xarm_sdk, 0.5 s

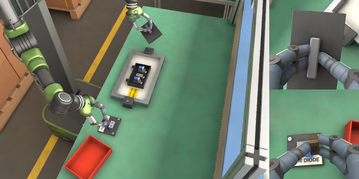R 563 -339 106, 55 8 -83, 14 -99 0, 8, tips 0 -12 144, 12 13 146, -12 13 146. L 506 270 148, 64 8 -76, -54 -67 -52, 8, tips 0 12 145, 12 -13 146, -12 -13 146. Camera 986 -782 1114, -30 52 -80, 90 44 -5
right.set_servo_cartesian([562.5, -339.5, 106.4, -179.8, -34.0, 7.8])
right.set_gripper_position(54)
right.move_thumb(0.0, -12.4, 144.3)
right.move_index(11.5, 12.8, 146.3)
right.move_middle(-11.5, 12.7, 146.2)
left.set_servo_cartesian([505.9, 269.5, 148.5, -146.0, -22.7, -53.4])
left.set_gripper_position(54)
left.move_thumb(0.0, 12.5, 144.7)
left.move_index(11.5, -12.8, 146.1)
left.move_middle(-11.5, -12.6, 146.0)

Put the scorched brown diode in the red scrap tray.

right.set_servo_cartesian([561.4, -459.0, 93.4, -180.2, -39.9, 7.7])
right.set_gripper_position(0)
right.move_thumb(0.0, 7.6, 134.3)
right.move_index(11.5, -5.5, 137.8)
right.move_middle(-11.5, -5.6, 137.8)
left.set_servo_cartesian([505.9, 269.4, 148.7, -146.0, -22.7, -53.3])
left.set_gripper_position(0)
left.move_thumb(0.0, -8.6, 134.6)
left.move_index(11.5, 6.4, 136.8)
left.move_middle(-11.5, 5.0, 138.4)
